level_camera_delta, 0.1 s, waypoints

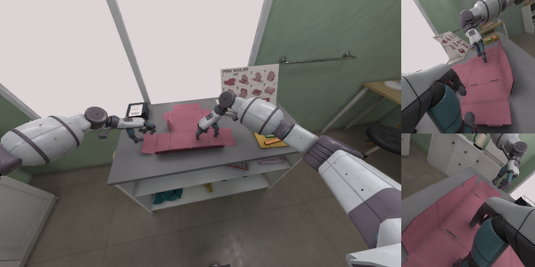R 36 614 520, 0 100 0, -96 0 -27, 60, tips 25 2 153, 20 111 154, 8 54 92. L -304 585 491, 27 96 3, -83 24 -50, 26, tips 25 -26 133, 25 -91 135, 8 -54 93. Base. Head -8 49. Camera 636, 0 75 66, 100 0 0

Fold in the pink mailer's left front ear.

R501522500500501500485t497504500i502498501m500500500 L500503503500500500501t500501500i500500500m500500500 B500500500
